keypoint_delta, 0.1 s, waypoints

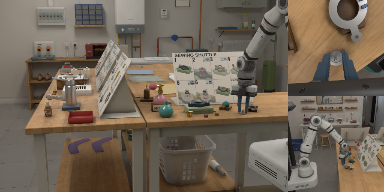R 476 440 1627, 0 100 0, 87 0 -50, 23. Base. Camera 460, 0 22 98, 100 0 0

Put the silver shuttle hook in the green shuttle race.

R500499500519501489480501511
